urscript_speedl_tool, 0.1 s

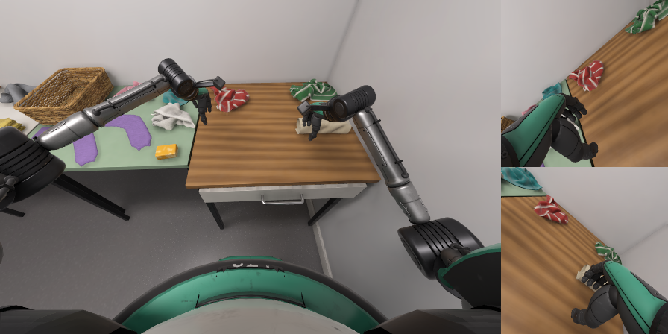R 207 413 445, -1 100 6, -7 -6 100, 52, tips 15 13 125, 21 80 125, 4 80 125, -13 80 122, -27 83 110. L -165 406 518, 1 100 0, -1 0 -100, 56, tips 15 -11 124, 21 -82 125, 4 -83 125, -13 -83 122, -27 -84 109. Base. Head 0 52. Camera 1348, 0 82 57, 100 0 0

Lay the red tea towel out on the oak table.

speedl(in_tool([0.000, 0.000, 0.000, 0.00, 0.00, 0.00]), a=5) # right
rq_move(117) # right
set_thumb([0.000, 0.000, 0.000]) # right
set_index([0.000, 0.000, 0.000]) # right
set_middle([0.000, 0.000, 0.000]) # right
set_ring([0.000, 0.000, 0.000]) # right
set_little([0.000, 0.000, 0.000]) # right
speedl(in_tool([0.000, 0.000, 0.000, 0.00, 0.00, 0.00]), a=5) # left
rq_move(104) # left
set_thumb([0.000, 0.000, 0.000]) # left
set_index([0.000, 0.000, 0.000]) # left
set_middle([0.000, 0.000, 0.000]) # left
set_ring([0.000, 0.000, 0.000]) # left
set_little([0.000, 0.000, 0.000]) # left
set_base([0.184, -0.003, -0.01])
set_head([0.00, 0.00])
